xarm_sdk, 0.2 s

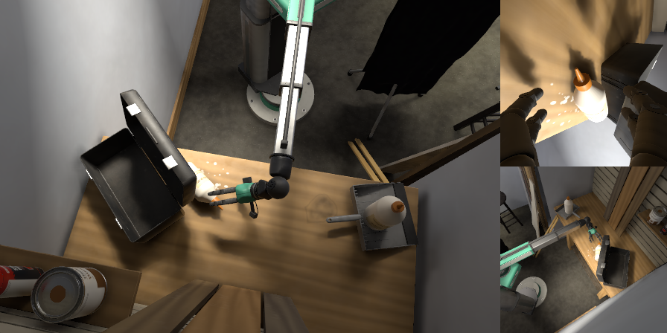R 622 -784 92, -45 -58 -68, -14 -70 70, 120, tips 19 -68 146, 18 68 147, -18 68 146, -18 -68 146. Camera 909 -851 1336, -25 16 -95, 57 82 -2
arm.set_servo_cartesian([622.5, -784.2, 91.8, 134.2, 13.8, -24.7])
arm.set_gripper_position(807)
arm.move_thumb(18.7, -68.2, 146.3)
arm.move_index(18.4, 67.6, 147.0)
arm.move_middle(-18.4, 68.4, 146.3)
arm.move_ring(-18.4, -68.3, 146.5)

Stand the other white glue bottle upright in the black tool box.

arm.set_servo_cartesian([629.7, -792.4, 86.6, 140.1, 25.4, -19.7])
arm.move_index(18.4, 67.9, 146.9)
arm.move_middle(-18.4, 67.7, 146.2)
arm.move_ring(-18.4, -68.2, 146.5)
